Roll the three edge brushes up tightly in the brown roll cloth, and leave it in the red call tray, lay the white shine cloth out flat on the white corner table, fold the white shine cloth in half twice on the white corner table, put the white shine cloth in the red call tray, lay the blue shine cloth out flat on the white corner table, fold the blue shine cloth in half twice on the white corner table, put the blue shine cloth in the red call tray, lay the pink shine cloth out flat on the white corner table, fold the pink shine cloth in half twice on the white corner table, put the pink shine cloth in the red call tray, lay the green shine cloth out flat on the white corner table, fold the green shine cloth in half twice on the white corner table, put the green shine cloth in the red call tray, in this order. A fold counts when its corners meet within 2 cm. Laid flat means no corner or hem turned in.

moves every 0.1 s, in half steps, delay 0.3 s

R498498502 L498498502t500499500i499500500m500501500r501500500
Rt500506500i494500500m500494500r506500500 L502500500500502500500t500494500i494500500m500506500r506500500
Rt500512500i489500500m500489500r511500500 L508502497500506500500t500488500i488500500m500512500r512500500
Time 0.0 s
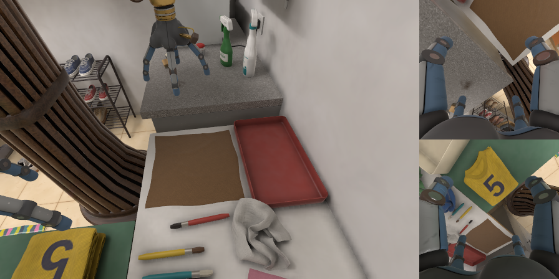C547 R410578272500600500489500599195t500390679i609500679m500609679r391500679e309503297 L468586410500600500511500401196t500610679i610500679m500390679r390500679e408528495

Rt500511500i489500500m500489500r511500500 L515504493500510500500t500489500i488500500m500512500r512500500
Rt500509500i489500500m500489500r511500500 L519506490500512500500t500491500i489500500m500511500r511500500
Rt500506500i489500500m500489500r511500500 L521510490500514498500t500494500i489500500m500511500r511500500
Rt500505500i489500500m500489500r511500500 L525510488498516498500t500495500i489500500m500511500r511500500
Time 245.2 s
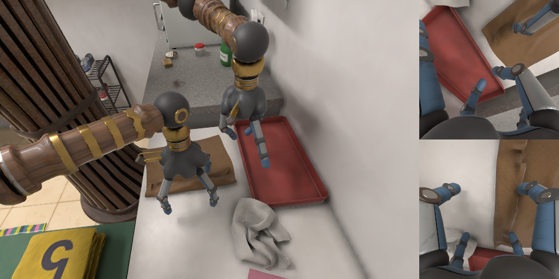C547 R480634321502599486558510581165t500408679i592500678m500592679r408500679e396545271 L523611358500600500407500464026t500523679i646500658m500477679r354500658e483541455

R500504498
R500506500
R498508500
R498508500
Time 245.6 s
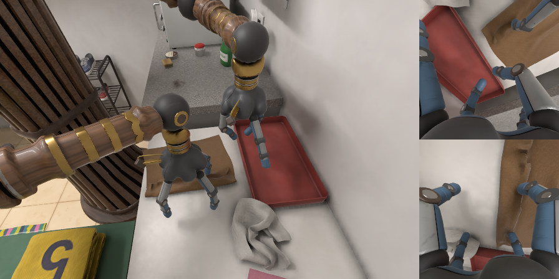C547 R481635320502599487559510581165t500408679i592500678m500592679r408500679e395545270 L523611358500600500407500464026t500523679i646500658m500477679r354500658e483541455

R498506500
R498502502
hold
hold
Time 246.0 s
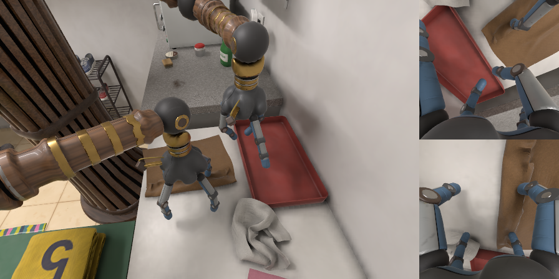C547 R481637319502599486559510581165t500408679i592500678m500592679r408500679e395545271 L523611358500600500407500464026t500523679i646500658m500477679r354500658e483541455

hold
R498500504m500500499
R499502508
R497502510i500500501
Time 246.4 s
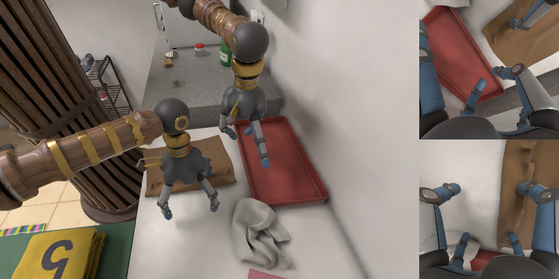C547 R481637319502599487559509581165t500408679i592500678m500592679r408500679e395546271 L523611358500600500407500464026t500523679i646500658m500477679r354500658e483541455

R497502510
R497502510
R497502510m499500501
R497502510
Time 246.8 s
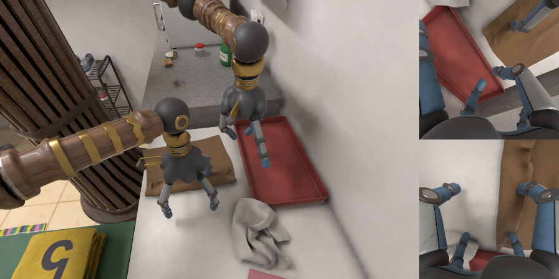C547 R480637321502599487559509581165t500408679i592500679m500592678r408500679e395546271 L523611358500600500407500464026t500523679i646500658m500477679r354500658e483541455

R497502508496498498500m500500501
R497502508
R499502508498500498500
R499502508i499500500
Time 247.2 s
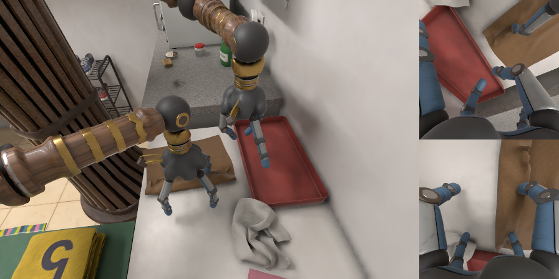C547 R480637323502599487558510581166t500408679i593500679m500593679r408500679e396546272 L523611358500600500407500464026t500523679i646500658m500477679r354500658e483541455

R497502508m500499500
R497502508
R499502508
R497502508
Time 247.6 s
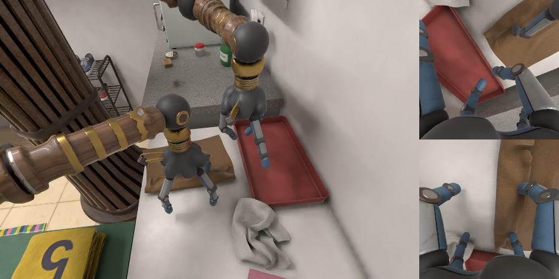C547 R480638325502599486558510581165t500408679i592500679m500593679r408500679e397547273 L523611358500600500407500464026t500523679i646500658m500477679r354500658e483541455

R497502508
R497500510
R499500510
R499502508
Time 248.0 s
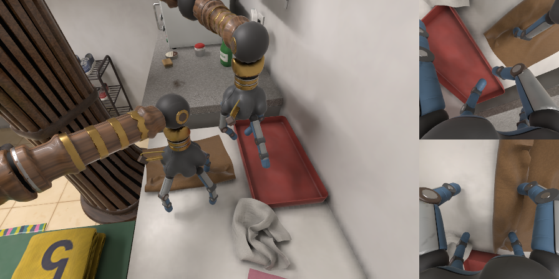C547 R479639326502599486558510581165t500408679i592500679m500592679r408500679e397548273 L523611358500600500407500464026t500523679i646500658m500477679r354500658e483541455

R499502508
R497500508
R497500508
hold
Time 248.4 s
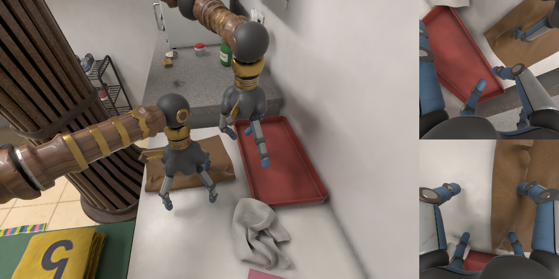C547 R479640328502599486558510581165t500408679i592500679m500592679r408500679e397549274 L523611358500600500407500464026t500523679i646500658m500477679r354500658e483541455

R498500504
R498500504
hold
hold
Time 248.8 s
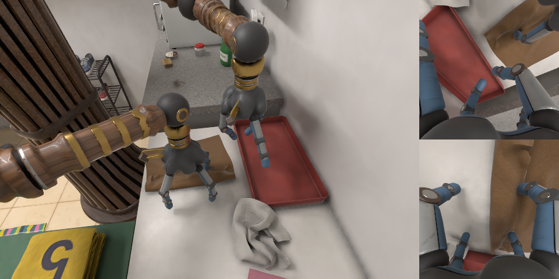C547 R479640328502599486558510581165t500408679i592500679m500592679r408500679e398549274 L523611358500600500407500464026t500523679i646500658m500477679r354500658e483541455

hold
hold
hold
hold
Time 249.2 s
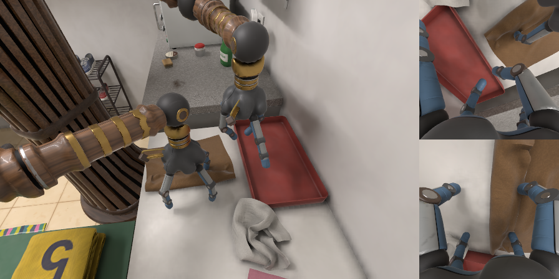C547 R479640329502599486558510581165t500408679i592500679m500592679r408500679e398549275 L523611358500600500407500464026t500523679i646500658m500477679r354500658e483541455

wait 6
Re508494501
R498500500
R500502500
hold
hold
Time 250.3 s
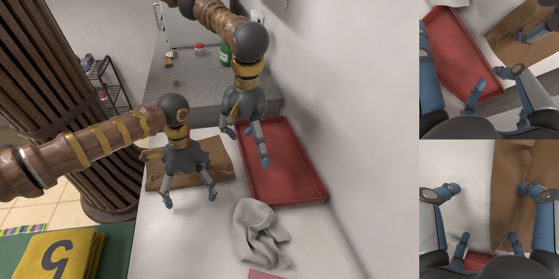C547 R479640329502599486558510581165t500408679i592500679m500592679r408500679e398548274 L523611358500600500407500464026t500523679i646500658m500477679r354500658e483541455

R498502500
R498502500500502500500
R498500498
R498500496m500501500
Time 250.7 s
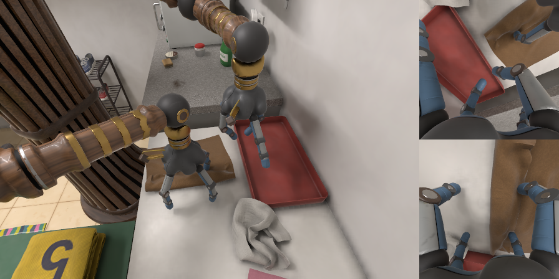C547 R479640328502599486558510581165t500408679i592500679m500592679r408500679e398548274 L523611358500600500407500464026t500523679i646500658m500477679r354500658e483541455

R498500494
R497500492
R497500490498502500500m500499500
R497500490i500499500
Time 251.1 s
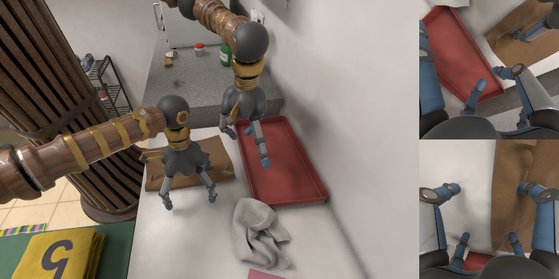C547 R479640327502599487559510580166t500408679i592500679m500593679r408500679e397549274 L523611358500600500407500464026t500523679i646500658m500477679r354500658e483541455

R497500488498502500500
R497500488498504500500m499498500
R497500486
R495500486i499499500
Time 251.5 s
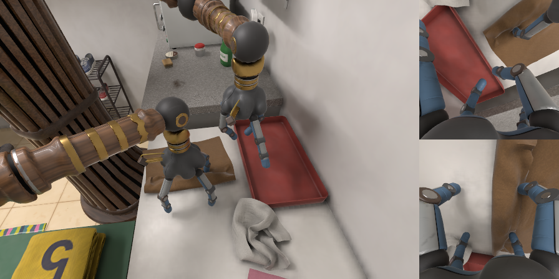C547 R479641325502599487560510580166t500408679i593500679m500593679r408500679e396548273 L523611358500600500407500464026t500523679i646500658m500477679r354500658e483541455

R495500486500502498500
R497500488
R497500488498502500500
R497500488
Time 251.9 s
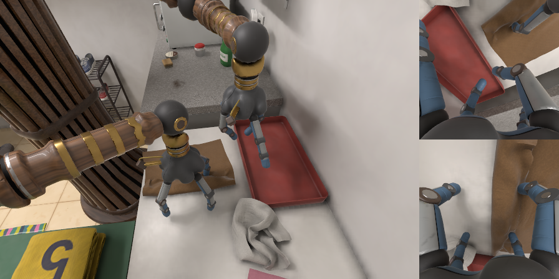C547 R478641322502599487561509578165t500408679i593500679m500592679r408500679e394548272 L523611358500600500407500464026t500523679i646500658m500477679r354500658e483541455

R497498490498502500500i499500500
R497498490
R497500492498502498500i499500500m500500501
R498500496
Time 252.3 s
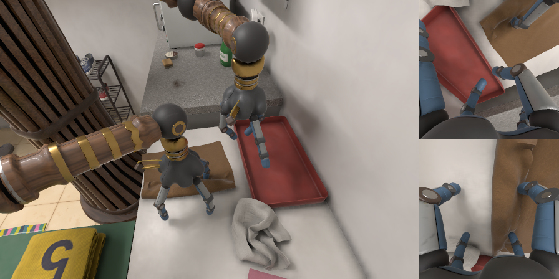C547 R478641319501599487562510578165t500408679i593500679m500592679r408500679e393548271 L523611358500600500407500464026t500523679i646500658m500477679r354500658e483541455

R498500498
Rm500499500
hold
Rm500498500
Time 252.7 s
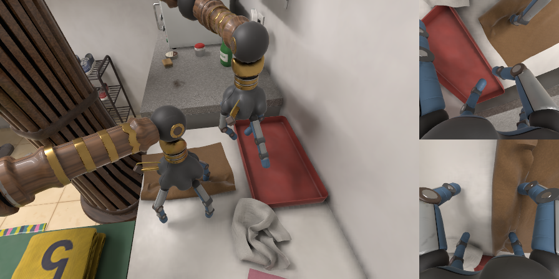C547 R478641317502599487563509577166t500408679i592500678m500593679r408500679e392548270 L523611358500600500407500464026t500523679i646500658m500477679r354500658e483541455

Ri499500501
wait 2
R498500502
Ri498499500m500498500
hold
R498498502
R500494502
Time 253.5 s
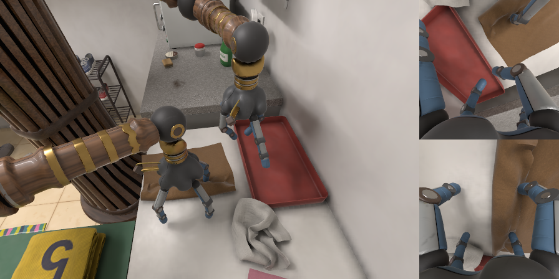C547 R478640317501599487563509577165t500408679i592500679m500592679r408500679e392548270 L523611358500600500407500464026t500523679i646500658m500477679r354500658e483541455

R500488502498498500500
R500482502i501500500m500501500
R500480502
R498482502500498500500
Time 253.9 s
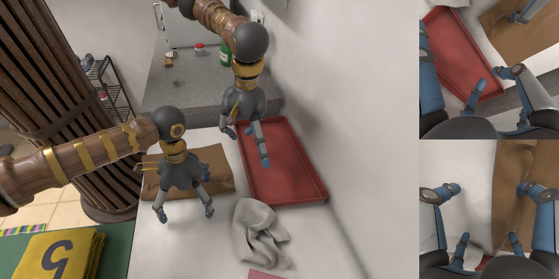C547 R478640317501599486563510577164t500408679i591499679m500591679r408500679e392548270 L523611358500600500407500464026t500523679i646500658m500477679r354500658e483541455

R498484500e508488497
R500488498
R500492494
R499494488
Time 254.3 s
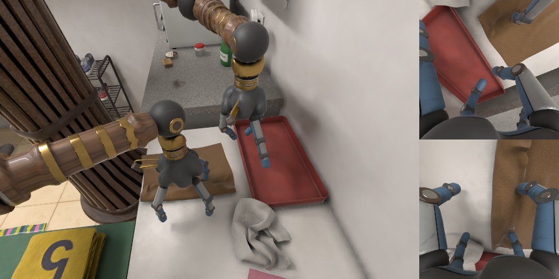C547 R478636317502599486562510578165t500408679i592499679m500592679r408500679e392545269 L523611358500600500407500464026t500523679i646500658m500477679r354500658e483541455

R501494486
R501494486
R499496490
R500500494
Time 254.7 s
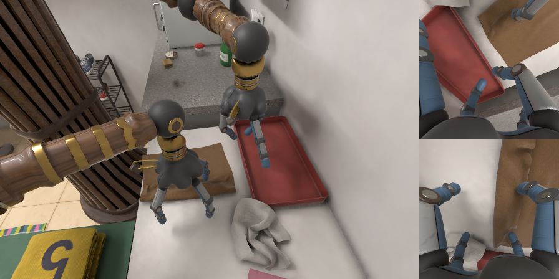C547 R478635314502599486562510578165t500408679i592499679m500592679r408500679e391544268 L523611358500600500407500464026t500523679i646500658m500477679r354500658e483541455

R500504498
R498508500
R498510500
R498508500
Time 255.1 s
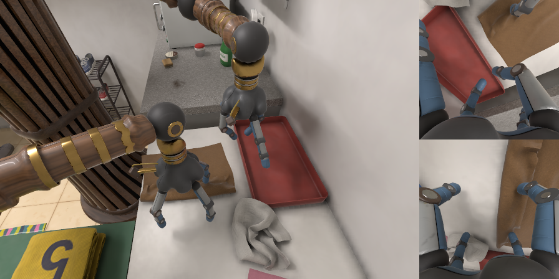C547 R478635312502599486562510578165t500408679i592499679m500592679r408500679e391544267 L523611358500600500407500464026t500523679i646500658m500477679r354500658e483541455

R498504500
R500502498
R500502498i500501500
R500502496498500500500
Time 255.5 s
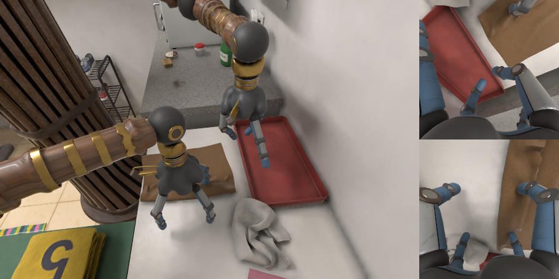C547 R478637312502599486562510578165t500408679i592499679m500592679r408500679e390545268 L523611358500600500407500464026t500523679i646500658m500477679r354500658e483541455

R500500494
R499500492
R499502492
R499502490
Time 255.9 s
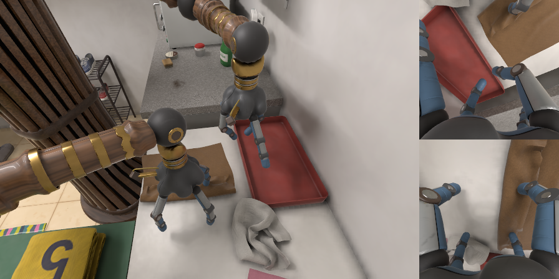C547 R479637310502599487562510578166t500408679i593500679m500593679r408500679e390545267 L523611358500600500407500464026t500523679i646500658m500477679r354500658e483541455

R499500490m500499501
R501500490m500498501
R501502488
R499502488
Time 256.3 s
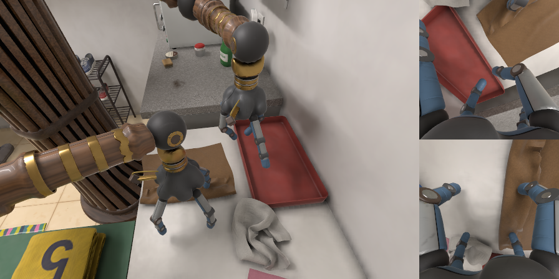C547 R479637308502599487562509578166t500408679i593500679m500593679r408500679e389544267 L523611358500600500407500464026t500523679i646500658m500477679r354500658e483541455

R499500490
R499500492i500499500
R500500494m500498500
R500500496
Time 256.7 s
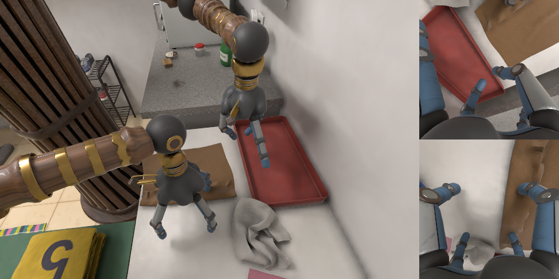C547 R479637305502599487562509578165t500408679i592501679m500593679r408500679e388544266 L523611358500600500407500464026t500523679i646500658m500477679r354500658e483541455

hold
R498500498i499499501
hold
hold
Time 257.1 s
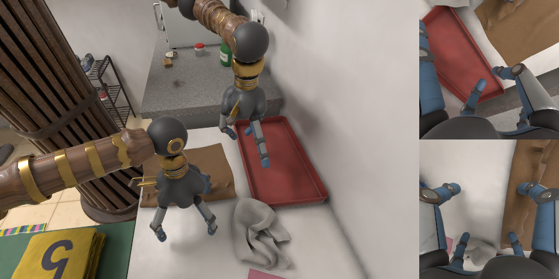C547 R479637304501599487562510578164t500408679i593500679m500592679r408500679e388544266 L523611358500600500407500464026t500523679i646500658m500477679r354500658e483541455

Rm500499500
Ri498500500m500500501
Rm501500500
hold
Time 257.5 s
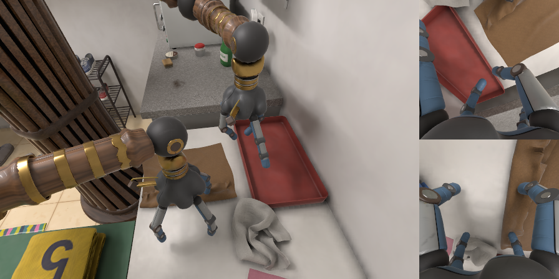C547 R479637304501599487562510578164t500408679i593500679m500591679r408500679e388544266 L523611358500600500407500464026t500523679i646500658m500477679r354500658e483541455

hold
hold
hold
Ri498500501m499500500
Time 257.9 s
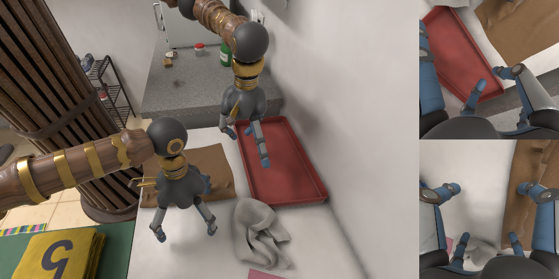C547 R479637304501599487562510578165t500408679i593500679m500592679r408500679e388544266 L523611358500600500407500464026t500523679i646500658m500477679r354500658e483541455

hold
hold
hold
hold
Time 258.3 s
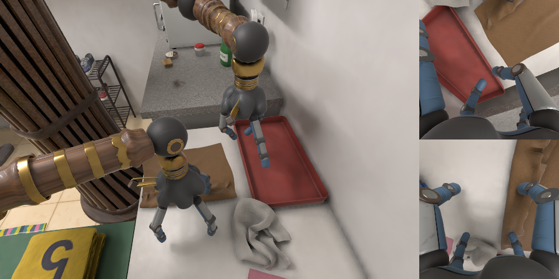C547 R479637304501599487562510578165t500408679i593500679m500592679r408500679e388544266 L523611358500600500407500464026t500523679i646500658m500477679r354500658e483541455

Rm501500500
Lt500502501i499500501m500498501
Lt500520506i492500506m500480506r507500506
Lt500545509i480500514m500450508r520500514
Lt500566503i470500518m500434504r530500518
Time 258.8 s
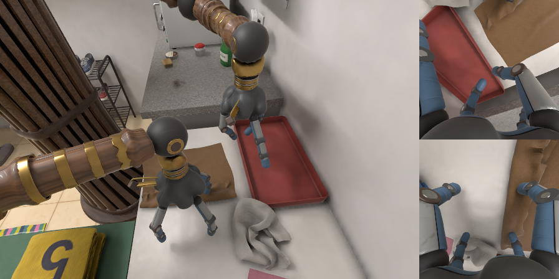C547 R479637304501599487562510578165t500408679i592500679m500592679r408500679e388544266 L523611358500600500407500464027t500523679i646500658m500477679r354500658e483541455

Lt500560496i472500515m500436495r529500515
Ri497501500 Lt500542491m500456491
Rm499500500 Lt500523493
hold
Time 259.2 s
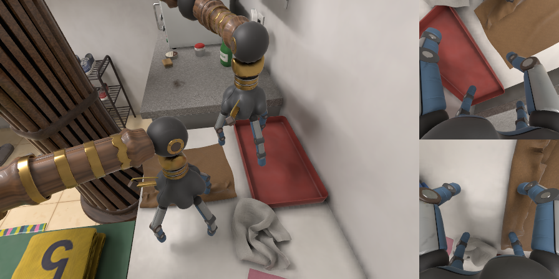C547 R479637304501599487562510578165t500408679i593500679m500592679r408500679e388544266 L523611358500600500407500464155t500588685i618500675m500414686r382500675e483541455

hold
Lt500501500
Lt500499500
R500498502t500505500i494500500m500495500r505500500 Lt500492500i495500500m500504500r505500500
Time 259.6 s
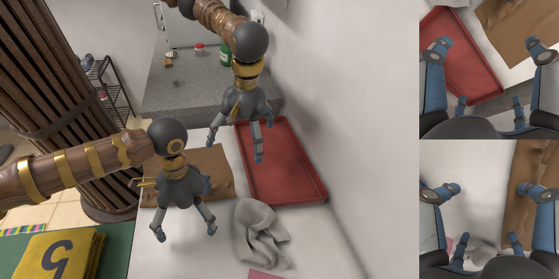C547 R479637304501599487562510578165t500408679i592500679m500592679r408500679e388544266 L523611358500600500407500464196t500611679i610500679m500391679r390500679e483541455

R500492502t500510500i489500500m500490500r510500500 L496500504500498500500t500487500i490500500m500510500r510500500
R500484502t500511500i487500500m500488500r512500500e508488497 L493500507t500488500i489500500m500512500r512500500
R498476502t500508500i487500500m500488500r512500500 L491500507500496500500t500491500i489500500m500511500r511500500
R496474504t500505500i487500500m500488500r512500500 L491500507500496500500t500494500i489500500m500511500r511500500
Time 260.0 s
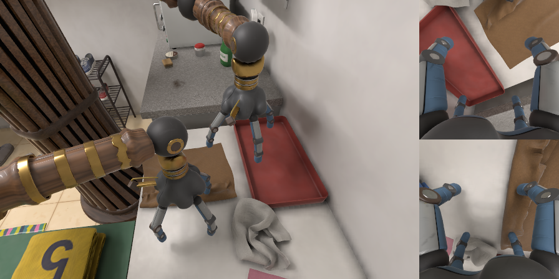C547 R479636304501599486562510578156t500412679i586500679m500588679r412500679e388544266 L523612358500600500407500463188t500603679i605500679m500396679r396500679e483541455

R498478502t500504500i487500500m500488500r512500500 L491500507500496500500t500495500i489500500m500511500r511500500
R498484502t500506500i488500500m500488500r512500500 L489500507500496500500t500495500i489500500m500511500r511500500
R498490506t500508500i488500500m500488500r512500500 L489500507500496500500t500494500i489500500m500511500r511500500
R495494510t500509500i488500500m500488500r512500500 L489500507500494500500t500493500i489500500m500511500r512500500
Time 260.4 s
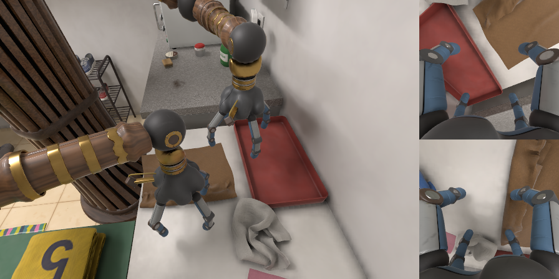C547 R479632304502599486562510578132t500421679i571500679m500573679r427500679e389541264 L521612359500600500408500461163t500593679i590500679m500410679r410500679e483543456

R491494515t500511500i488500500m500488500r512500500 L487500509500494500500t500492500i489500500m500511500r512500500
R489494519502500500500t500512500i488500500m500488500r512500500 L485500509500494500500t500491500i489500500m500511500r512500500e500500504
R486496523t500512500i488500500m500488500r512500500 L485502509500494500500t500491500i488500500m500512500r512500500
R482496528t500512500i488500500m500488500r512500500 L485502509500494500500t500491500i488500500m500512500r512500500
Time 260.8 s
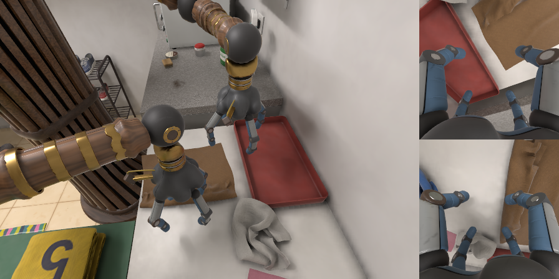C547 R478630305502599486562510578108t500432679i556500679m500559679r441500679e388541264 L519612360500600500410500457142t500585679i577500679m500424679r424500679e482544458

R481496534502500500500t500512500i488500500m500488500r512500500 L485502509500494500500t500491500i488500500m500512500r512500500
R481496538t500512500i488500500m500488500r512500500 L485502509500494500500t500490500i488500500m500512500r512500500
R479496540504498502500t500512500i489500500m500488500r512500500 L485502509500492502500t500489500i488500500m500512500r512500500
R475496542t500512500i495500500m500495500r505500500 L485502509500492500500t500488500i487500500m500513500r512500500
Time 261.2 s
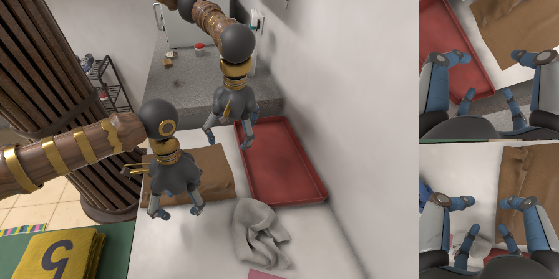C547 R475630311502599487562509578078t500448679i542500679m500545679r455500679e387542264 L515613361501600500412501453116t500573679i563500679m500437679r438500679e482545460

R473498544502500500500t500512500i496500500m500495500r505500500e504506506 L485502511500492500500t500488500i487500500m500513500r512500500
R474498546504500500500t500501500i496500499m500496499r504500499 L483502511500494500500t500488500i487500500m500513500r513500500
R474496546t500505497i487500495m500486495r514500495 L483502509500494500500t500488500i487500500m500513500r513500500
R472496548504500502500t500504500i500501500m500498500r502500500 L483502509500492500500t500488500i487500500m500512500r512500500
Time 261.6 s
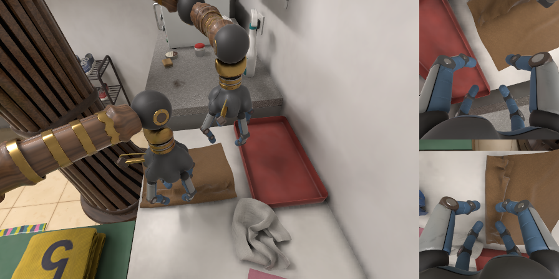C547 R470629320502599489561507579053t500463679i533500679m500535679r465500679e387544265 L512614363500600500415501448087t500559679i548500679m500452679r452500679e481548462

R472498550t500507499i494500498m500494498r506500498 L483502509500492500500t500488500i494500500m500507500r506500500
R472498550504500502500t500511496i488500494m500488494r512500494 L485502509500492500500t500487499i495500499m500505499r505500499
R472498550t500500501i504500502m500504502r496500502 L485504509500492500500t500491500r502500499
R472498548504498500500 L483504509500492502500t500497499i491500497m500508497r509500497
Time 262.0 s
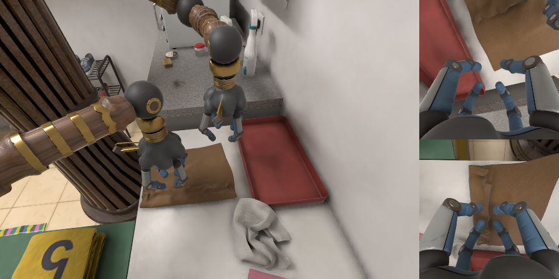C547 R464629330501600492561505579040t500468678i527500677m500528677r472500677e386547267 L509614364500600500418501443058t500543679i534500680m500466680r466500679e480550465

R472498548 L483504509500494502500t500500501i499500500m500501500r501500500
R472498548504500502500 L485502509500494500500t500499500i499500500m500501500e498502506
R474498546r499500500 L485502509500492500500t500492498i493500497m500508497r507500497
R475500542502500500500i501500500 L487504509500492500500t500496500i502500501m500498501r498500501
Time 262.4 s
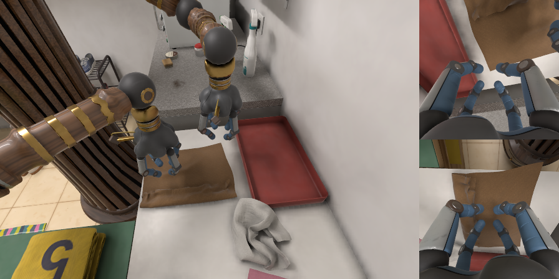C547 R458629341502600495561503579042t500469679i530500679m500530679r470500679e386551269 L506616366500600500421500438045t500536679i529500678m500471678r471500678e478553466

R477500540502498500500 L487506507500494500500t500497499i497500499m500503499r504500499
R477498538e509508509 L487504507500494500500t500501501i505500502m500494502r495500502
R479498536502500500500e509506509 L487504507500494500500
R482500531504500500500 L489504507500494500500t500501501
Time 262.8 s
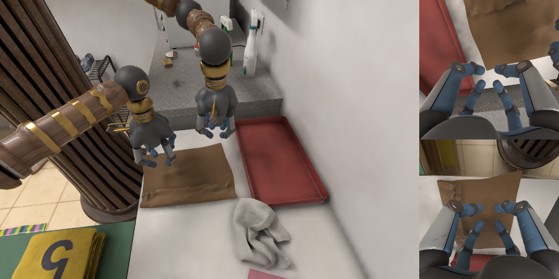C547 R453629350501600497561502580044t500468679i531500679m500532679r469500679e387554271 L503617367500600500425500434039t500531678i528500678m500472678r472500678e477554468

R484500527 L491504507500494500500
R486498523 L491504507500494500500
R489498517 L491506507500494500500
R493498513 L492506505500494500500
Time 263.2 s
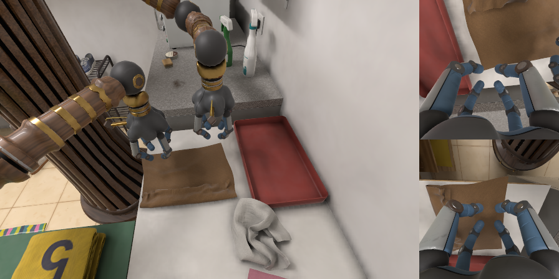C547 R449629357501600499560500580044t500468679i532500679m500532679r469500679e388556273 L501618368500600500428500431043t500532679i531500679m500469679r469500679e476556469

R495500510 L492506505500494500500
R495502508 L492506505500496500500
R494502506 L494510504500496500500
R494502506 L494512502500494500500
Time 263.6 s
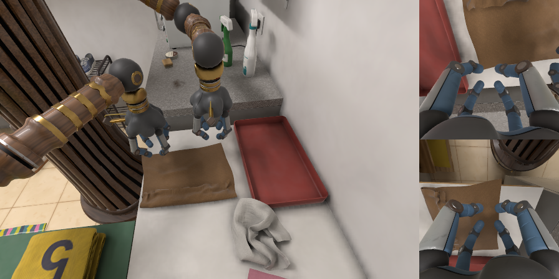C547 R447629360501600499560500580044t500468679i532500679m500532679r469500679e389557274 L499620369500600500431500427043t500532679i531500679m500469679r469500679e475558470

R494504506 L492512503500494500500
R496506506 L492514505500496500500
R496506504 L494516504500496500500
R496506504 L494516504500494498500e498504500
